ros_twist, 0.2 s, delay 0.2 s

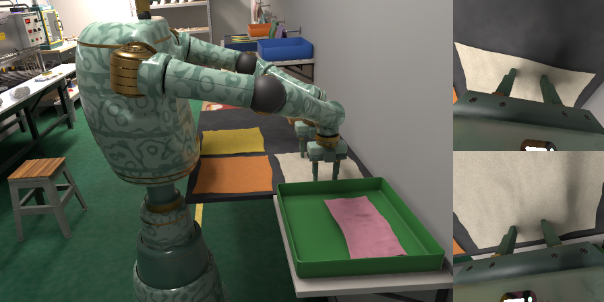R 543 -96 14, -1 -1 -100, 100 0 -1, 50. L 540 89 13, 0 0 -100, 100 0 0, 50. Base. Camera 260 -1078 583, -2 91 -42, 100 -1 -7

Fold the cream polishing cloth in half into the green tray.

right_twist: {linear: {x: 0.000, y: 0.000, z: 0.000}, angular: {x: -0.01, y: -0.01, z: -0.01}}
right_gripper: {position: 0.040}
left_twist: {linear: {x: 0.001, y: 0.004, z: 0.000}, angular: {x: 0.00, y: 0.00, z: 0.00}}
left_gripper: {position: 0.040}
cmd_vel: {linear: {x: 0.000, y: 0.000}, angular: {z: 0.00}}
